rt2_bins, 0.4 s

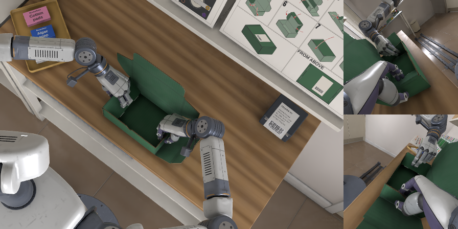R 473 -119 896, -23 6 -97, -3 100 7, 0, tips 15 37 124, 24 52 125, 6 50 125, -10 43 56, -22 42 50. L 481 90 918, 0 -14 -99, -3 99 -14, 36, tips 15 -21 125, 23 -72 125, 6 -73 125, -10 -40 66, -21 -39 59. Base. Camera 64 -320 2385, 31 15 -94, 60 -80 7

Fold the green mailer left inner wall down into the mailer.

0 128 128 128 128 128 128 255 129 137 124 127 123 126 127 124 126 128 128 128 128 128 128 128 130 127 112 128 129 207 128 123 128 128 131 128 128 128 128 128 128 128 128 128 128 128 128 128
